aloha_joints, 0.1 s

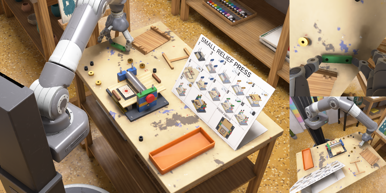R joints -11 59 15 65 -33 69 -84, 722 229 42, 0 0 -100, -2 100 0, 85, tips 0 -57 176, 30 101 173, 0 51 178, -30 102 173. Torso joints 778. Base. Camera -530 -834 1305, 57 41 -71, 58 -81 0
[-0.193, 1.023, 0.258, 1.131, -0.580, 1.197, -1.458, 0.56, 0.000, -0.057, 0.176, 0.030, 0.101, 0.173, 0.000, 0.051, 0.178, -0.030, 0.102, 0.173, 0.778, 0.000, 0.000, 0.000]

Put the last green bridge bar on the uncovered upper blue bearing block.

[-0.168, 0.894, 0.232, 1.289, -0.524, 1.153, -1.274, 0.46, 0.000, -0.047, 0.176, 0.030, 0.097, 0.176, 0.000, 0.036, 0.177, -0.030, 0.095, 0.175, 0.779, 0.000, 0.000, 0.000]
